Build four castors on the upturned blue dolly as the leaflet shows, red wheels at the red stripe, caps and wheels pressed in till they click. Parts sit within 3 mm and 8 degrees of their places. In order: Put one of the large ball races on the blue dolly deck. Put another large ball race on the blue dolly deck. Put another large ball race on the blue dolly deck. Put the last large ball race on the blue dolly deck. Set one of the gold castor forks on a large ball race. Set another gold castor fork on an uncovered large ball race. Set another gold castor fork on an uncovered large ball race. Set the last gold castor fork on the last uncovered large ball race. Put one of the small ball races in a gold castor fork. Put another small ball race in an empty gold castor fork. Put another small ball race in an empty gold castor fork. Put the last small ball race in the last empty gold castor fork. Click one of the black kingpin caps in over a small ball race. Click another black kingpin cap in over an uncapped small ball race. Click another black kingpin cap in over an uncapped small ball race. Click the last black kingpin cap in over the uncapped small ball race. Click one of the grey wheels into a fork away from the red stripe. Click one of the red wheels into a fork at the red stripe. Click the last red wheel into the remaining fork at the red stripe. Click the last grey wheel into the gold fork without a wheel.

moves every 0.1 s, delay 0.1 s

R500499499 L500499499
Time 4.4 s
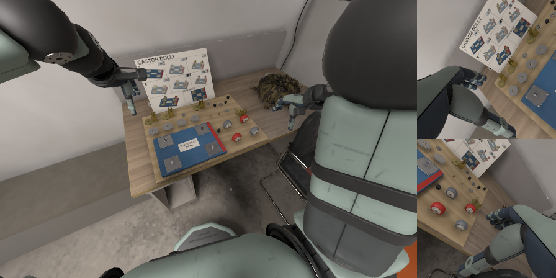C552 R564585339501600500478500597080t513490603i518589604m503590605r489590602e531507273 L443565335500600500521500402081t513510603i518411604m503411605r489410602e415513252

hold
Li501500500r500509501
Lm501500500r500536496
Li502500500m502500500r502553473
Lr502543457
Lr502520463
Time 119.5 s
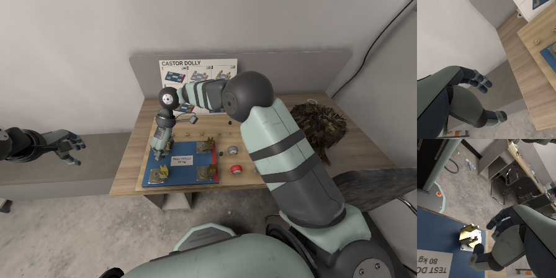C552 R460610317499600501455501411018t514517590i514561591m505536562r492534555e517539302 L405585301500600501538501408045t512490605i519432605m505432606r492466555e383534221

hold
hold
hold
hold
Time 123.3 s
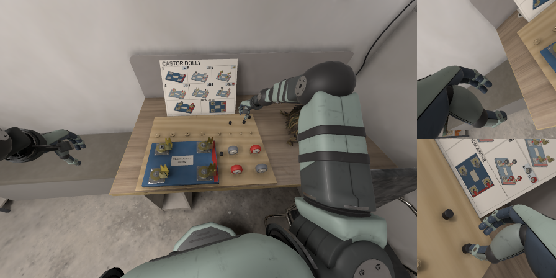C552 R551630393500600500477500597028t513519605i520559605m505560605r492534556e557543312 L405585301500600501538501408045t512490605i519432605m505432606r492466555e383534221

R525505520501514499500
R517503513501509500500
R509501506
hold
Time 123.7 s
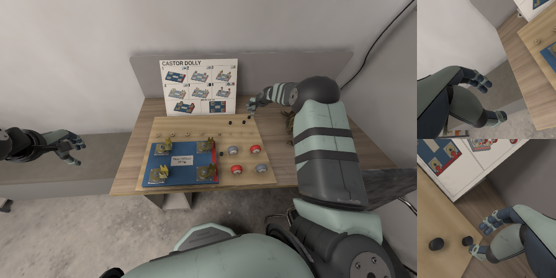C552 R560632401500600500495500600028t513519605i520559605m505560605r492534556e558548314 L405585301500600501538501408045t512490605i519432605m505432606r492466555e383534221

hold
hold
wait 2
R499498500
hold
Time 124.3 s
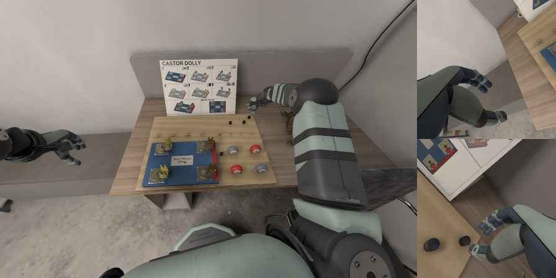C552 R561632401500600501495499600028t513519605i520559605m505560605r492534556e558549314 L405585301500600501538501408045t512490605i519432605m505432606r492466555e383534221

hold
hold
R500506499t500503500m500499500
R499512499t500508498i500497499m500497499r500500499
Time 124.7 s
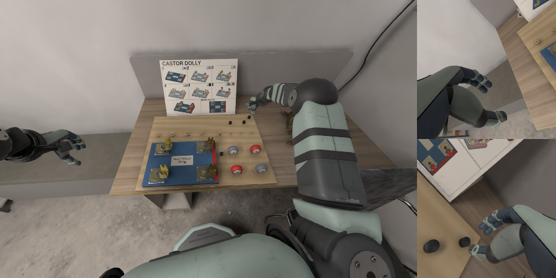C552 R560632402500600501495499600028t513519605i520559605m505560605r492534556e558549314 L405585301500600501538501408045t512490605i519432605m505432606r492466555e383534221

R500516499t500502500i500499500m500498500r499500500
R500517499t500503500m500499500r499500500
R501515498t500505499i500498500m500498499r500500499
R501512498t500501500i500498500m500497500r501500500
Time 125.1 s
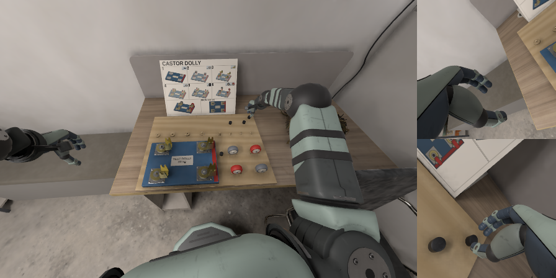C552 R560638402500600500495500600022t513523604i520558605m505558605r491534555e558553316 L405585301500600501538501408045t512490605i519432605m505432606r492466555e383534221

R500507499t500503500i500495500m500496500
Rm500496501r500500501
Rt500503500i500496500m500496500
Rt500503500i500495500m500495500
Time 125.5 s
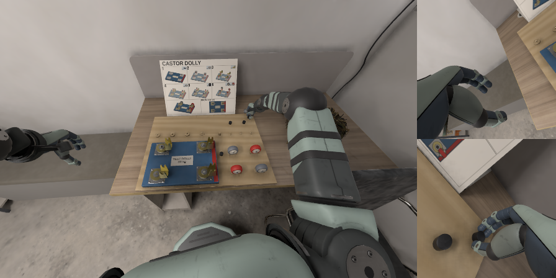C552 R560642402500600501495499600015t513527604i520554605m505554605r492534555e558556316 L405585301500600501538501408045t512490605i519432605m505432606r492466555e383534221

Rt500499500i500501500m500497500
Rt500504499i500499499m500499499r500500499
Rt501509497i499497498m500498498r500500498
R500498499i499496499r500500497
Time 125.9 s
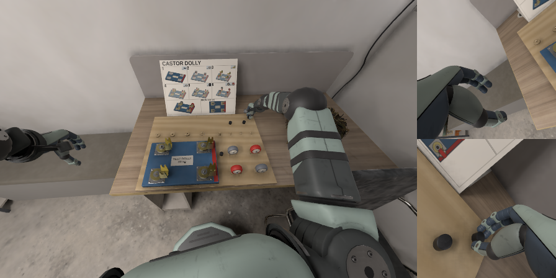C552 R560642402500600501495499600013t513527604i520553605m505552605r492534555e558556316 L405585301500600501538501408045t512490605i519432605m505432606r492466555e383534221

R500489498t500507498m500497499
R498478497500499499500r500500498
R489470490500496499500r500500498
R477469480500493500500r500500498
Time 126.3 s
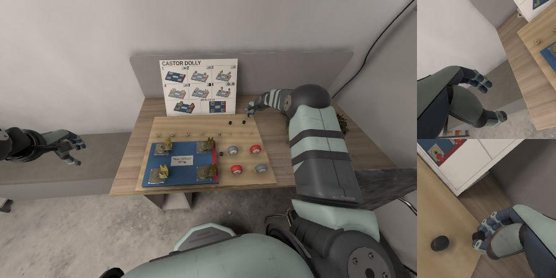C552 R560637401500600501495499600011t513528604i520553605m506552605r492534552e557552315 L405585301500600501538501408045t512490605i519432605m505432606r492466555e383534221

R467475472500491500500
R460482467500489500500r500500498
R458488465500487500500
R458491465500485500500
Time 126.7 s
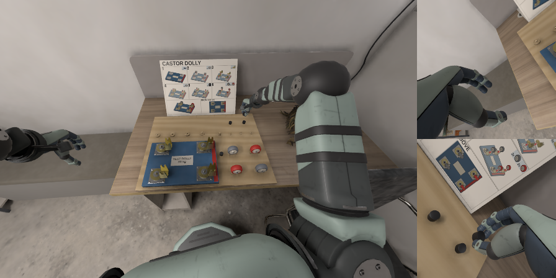C552 R547627391501600501482499598011t513528604i520553605m506552605r492534550e552537309 L405585301500600501538501408045t512490605i519432605m505432606r492466555e383534221

R458493465499484500500r500501498
R458493465499484500500
R457492464500483501500
R458492464500483501500
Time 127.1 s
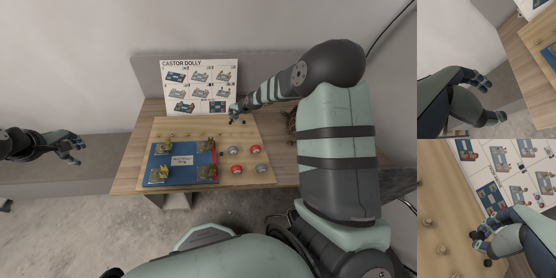C552 R528624376501600501460499592011t513528604i520553605m506552605r492535548e546527303 L405585301500600501538501408045t512490605i519432605m505432606r492466555e383534221

R458493465499482500500
R458493465499482500500
R458493465499482500500
R458492465500482500500
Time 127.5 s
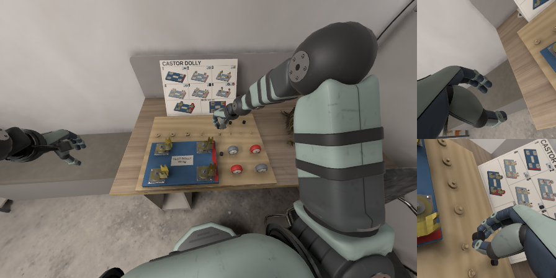C552 R509621361500600501437500578011t513528604i520553605m506552605r492535548e539522297 L405585301500600501538501408045t512490605i519432605m505432606r492466555e383534221

R458492465500481501500
R459492465500481501500
R459493465500482500500
R459493466500483500500
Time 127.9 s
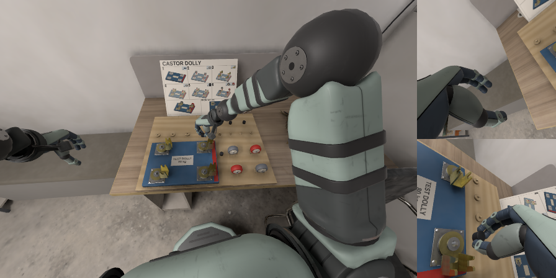C552 R490618346500600501418499557011t513528604i520553605m506552605r492535548e532518291 L405585301500600501538501408045t512490605i519432605m505432606r492466555e383534221

R458493465499483500500
R458493465499483500500e488500493
R458492465500483501500e494501497
R459492466500484501500e496502500
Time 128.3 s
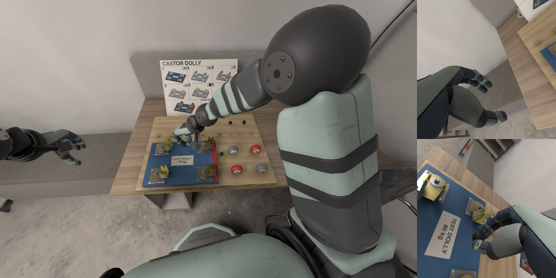C552 R469614330500600501405500531011t513528604i520553605m506552605r492535548e525517286 L405585301500600501538501408045t512490605i519432605m505432606r492466555e384534221

R459495465500485500500e494505503
R459500466500487500500e490509506
R463510469500488501500e487515511
R471518475500490501500e486520515
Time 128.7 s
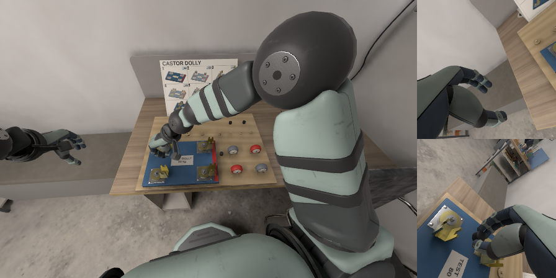C552 R453613317500600501401500513011t513528604i520553605m506552605r492535548e522519287 L405585301500600501538501408045t512490605i519432605m505432606r492466555e383534221

R483521484500493500500e491520517
R493519493500495500500
R499511497
hold
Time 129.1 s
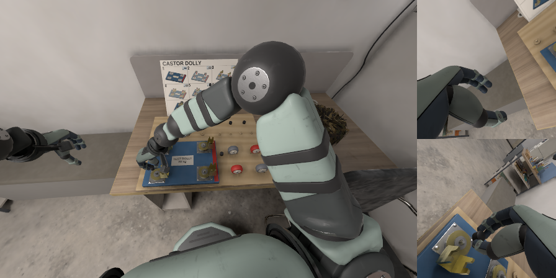C552 R444622310500600501400500501011t513528604i520553605m506552605r492535548e518526292 L405585301500600501538501408045t512490605i519432605m505432606r492466555e384534221

hold
hold
R501500500
hold
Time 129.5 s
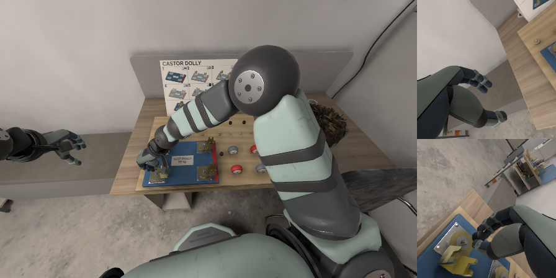C552 R444623309500600501400500501011t513528604i520553605m506552605r492535548e518527293 L405585301500600501538501408045t512490605i519432605m505432606r492466555e384534222

R502502500t500510497i500494498m499495498r500501500
R502506500500499501500t501514495i499492497m499493497
R502511499
R502513500t501514495i499492498r500501499e501512511
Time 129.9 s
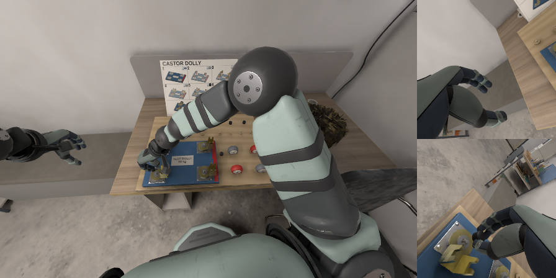C552 R444624310500600501400500500010t513529604i520552605m505551605r492536548e518528294 L405585301500600501538501408045t512490605i519432605m505432606r492466555e384534222

R501514500t501514495e503514513
R501514499e500513510
R501512499i498491497
R501509499
